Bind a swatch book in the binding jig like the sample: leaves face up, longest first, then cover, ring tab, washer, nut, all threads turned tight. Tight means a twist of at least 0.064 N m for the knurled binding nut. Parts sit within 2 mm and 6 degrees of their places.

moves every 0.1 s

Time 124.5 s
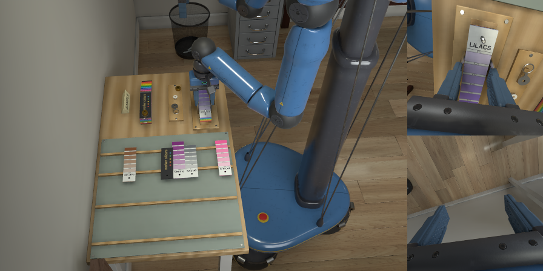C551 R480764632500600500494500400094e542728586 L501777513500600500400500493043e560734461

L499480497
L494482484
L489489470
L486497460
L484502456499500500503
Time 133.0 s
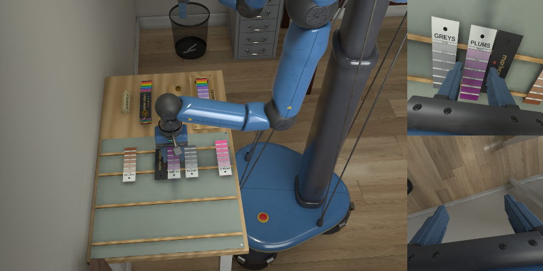C551 R480764632500600500494500400094e542728586 L476781455500600500400500492043e555734459

L494501500
L487501500500501500500
L478502499500502500500
L471503499
L471503499500501500500
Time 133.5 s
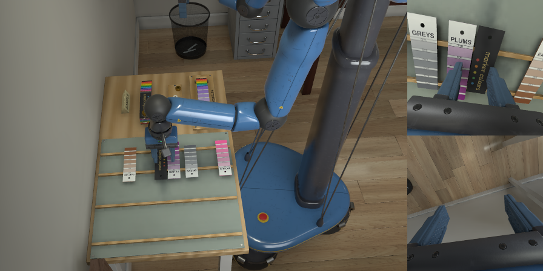C551 R480764632500600500494500400094e542728586 L467782455500600500400500494043e546733459

L475503499
L484504499500501500500
L494505499
L500504500
L500502500
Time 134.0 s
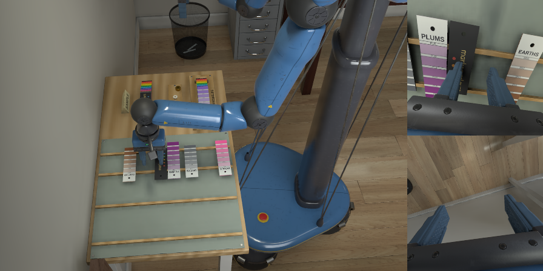C551 R480764632500600500494500400094e542728586 L460784454501600500400501495043e539731458

L499502500
L497502500
L495502500
L493502500
L492502499
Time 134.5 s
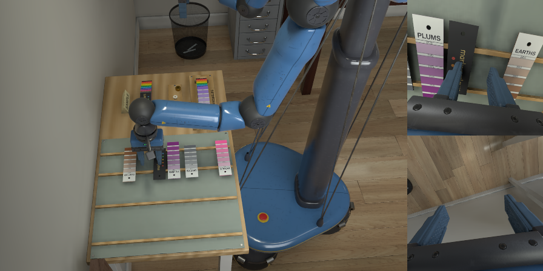C551 R480764632500600500494500400094e542728586 L458784454501600500400501495043e537730458

L492502499
L494502500
L497502500
L499501500
L499500500
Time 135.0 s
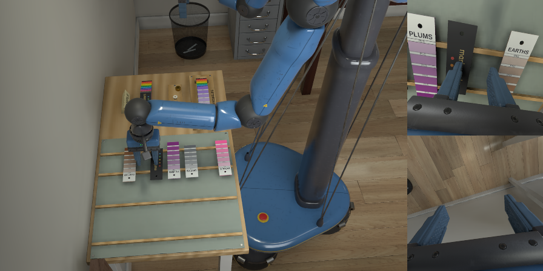C551 R480764632500600500494500400094e542728586 L456784454501600500400501495043e535730458

L500497500
L500494500
L503493500
L507494500
L514497500500499500500
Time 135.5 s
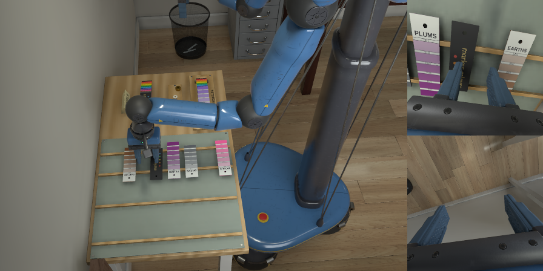C551 R480764632500600500494500400094e542728587 L457781454500600500400500495043e536730458

L521499501
L528500501500499500500
L532500501500499500500
L529499501500499500500
L523499501500499500500
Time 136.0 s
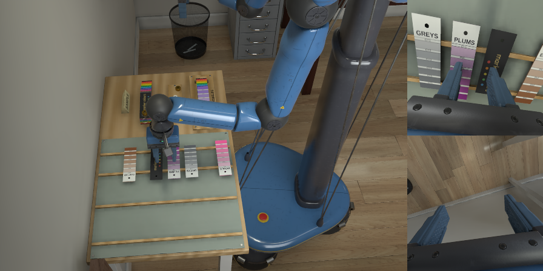C551 R480764632500600500494500400094e542728587 L472781455500600500400500493043e551733459

L515500501
L508501501
L504501500
hold
hold
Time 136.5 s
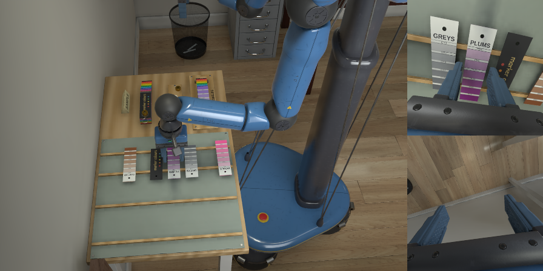C551 R480764632500600500494500400094e542728587 L476781455500600500400500493043e555734459

hold
L500502500
L500505500
L500506500
L500505500
L501504500
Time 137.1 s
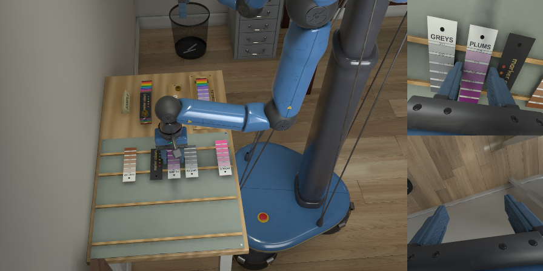C551 R480764632500600500494500400094e542728586 L476784455500600500400500492043e555734459

L501503500
L500501500
hold
L500500500500500500492
L500500500
hold
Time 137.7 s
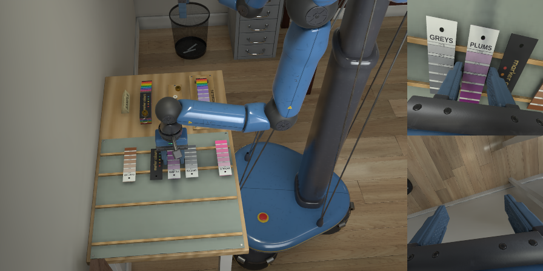C551 R480764632500600500494500400094e542728586 L476784455500600500400500492043e556734459

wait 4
L500499500500500500496
hold
hold
hold
L500492501
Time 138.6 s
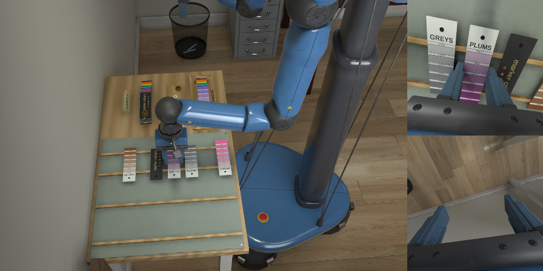C551 R480764632500600500494500400094e542728587 L476784455500600500400500492038e556734459

L501483503
L505475510
L509471519
L515475531
L519482541
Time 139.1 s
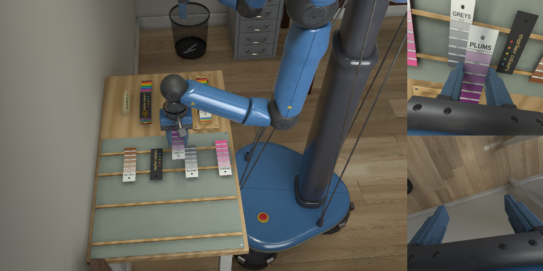C551 R480764632500600500494500400094e542728586 L481771466500600499400500493038e557734460

L521490546
L522497548
L521500548
L521501548
L522501549
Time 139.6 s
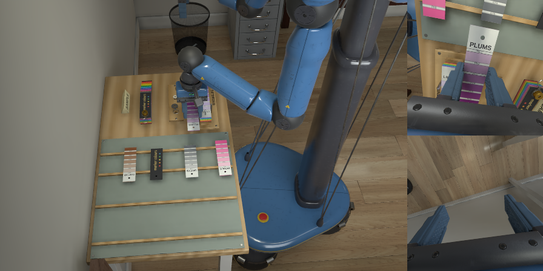C551 R480764632500600500494500400094e542728586 L492769493500600499400500493038e561734460

L521501548
L519501541
L515503533
L510503523
L506503514
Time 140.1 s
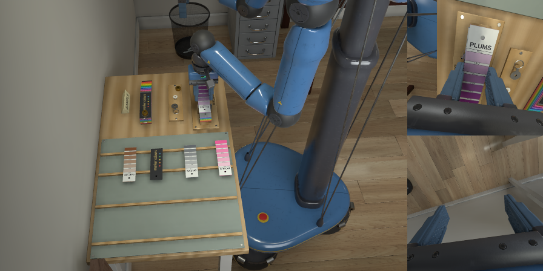C551 R480764632500600500494500400094e542728586 L500770512500600499400500493038e558734462

L503502507
hold
hold
hold
L499501500
L499503499500499500500
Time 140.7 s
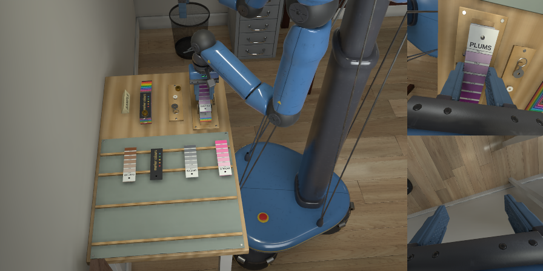C551 R480764632500600500494500400094e542728586 L500771513500600500400500492038e558734462

L500504499
L501505500
L501508500
L500511500
L500510500
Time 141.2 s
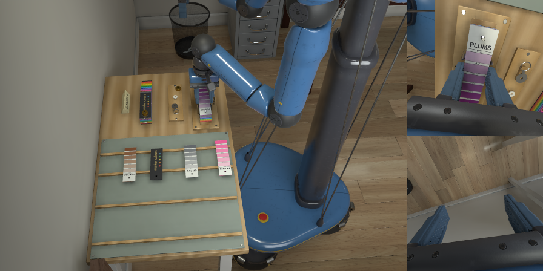C551 R480764632500600500494500400094e542728586 L501775513501600500400501492038e559734462

L500507500
L500504499
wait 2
L500499500500500500510
L500499500500500500505
hold
